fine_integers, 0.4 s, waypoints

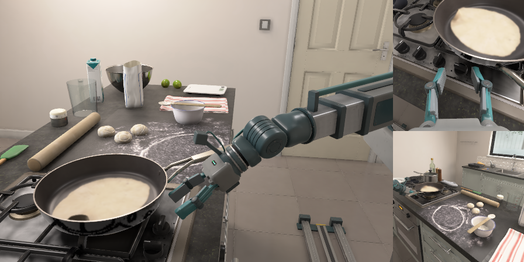R 688 399 979, 74 34 -58, 41 -91 -1, 50. Base. Camera 575 968 1376, 13 -92 -37, -99 -14 1
68823,39866,97855,-25674,-5385,-13282,5024,0,0,0

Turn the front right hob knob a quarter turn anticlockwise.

67167,40862,102938,-26851,-3575,-13110,5024,-1,11,0
